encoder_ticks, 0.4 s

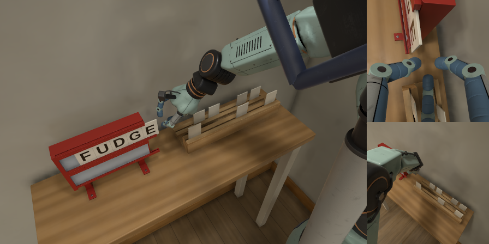R joints -34 13 110 44 25 16, 412 383 183, 22 57 -79, 94 -34 2, 24, tips 0 -20 146, 18 10 147, -17 10 146. Torso joints 283. Base. Camera -154 444 765, 67 -14 -73, -25 -97 -5
1663,2192,3305,2544,2337,2232,24,0,-20,146,18,10,147,-17,10,146,283,0,0,2048

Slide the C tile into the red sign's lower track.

1616,2204,3295,2517,2292,2308,24,0,-20,146,18,10,147,-17,10,146,283,0,0,2048
